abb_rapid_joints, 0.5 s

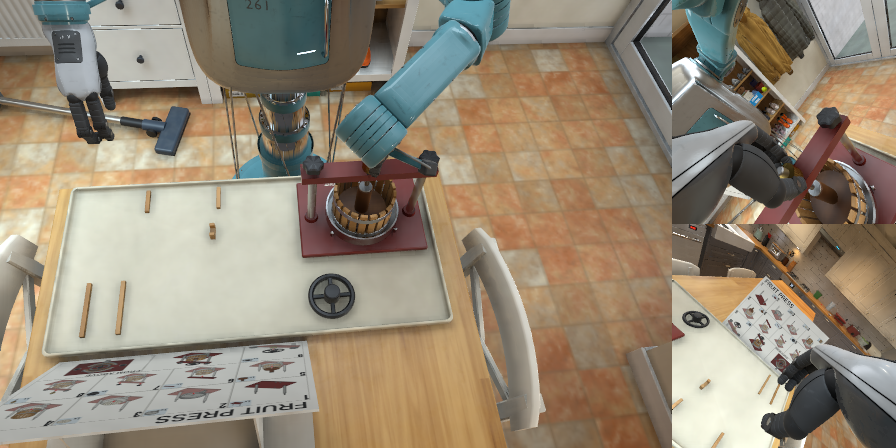R joints 112 70 -86 131 76 -84 62, 423 -270 288, 0 0 -100, 100 0 0, 44, tips 15 17 124, 21 76 125, 4 77 125. L joints 104 13 -105 61 125 -115 -145, 460 139 203, 0 0 -100, 97 -26 0, 20, tips 23 -28 124, 19 -65 125, 3 -62 125. Torso joints 378. Base. Camera 932 -12 860, -47 10 -88, 10 99 6
T_ROB_R: MoveAbsJ [111.9,69.9,-86.0,130.9,75.5,-83.6,61.7], vmax, fine, tool0;
T_ROB_R: g_MoveTo 44.2;
T_ROB_R: Set_thumb [15.2,17.1,124.4];
T_ROB_R: Set_index [21.1,76.1,125.3];
T_ROB_R: Set_middle [4.5,76.6,125.2];
T_ROB_L: MoveAbsJ [104.1,12.7,-105.1,60.9,124.9,-114.7,-145.4], vmax, fine, tool0;
T_ROB_L: g_MoveTo 19.7;
T_ROB_L: Set_thumb [22.7,-28.4,123.8];
T_ROB_L: Set_index [19.1,-64.6,125.2];
T_ROB_L: Set_middle [2.9,-61.6,125.5];
Set_torso [378.5];
Set_base [0.0,0.0,0.0];

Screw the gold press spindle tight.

T_ROB_R: MoveAbsJ [112.0,69.8,-85.9,130.9,75.6,-83.7,61.7], vmax, fine, tool0;
T_ROB_R: g_MoveTo 44.4;
T_ROB_R: Set_thumb [15.3,16.5,124.3];
T_ROB_R: Set_index [21.2,75.6,125.2];
T_ROB_L: MoveAbsJ [104.1,18.1,-105.0,62.0,133.4,-106.3,-124.7], vmax, fine, tool0;
T_ROB_L: g_MoveTo 35.1;
T_ROB_L: Set_thumb [18.4,-21.8,123.9];
T_ROB_L: Set_index [18.8,-73.2,124.4];
T_ROB_L: Set_middle [3.8,-72.8,124.8];
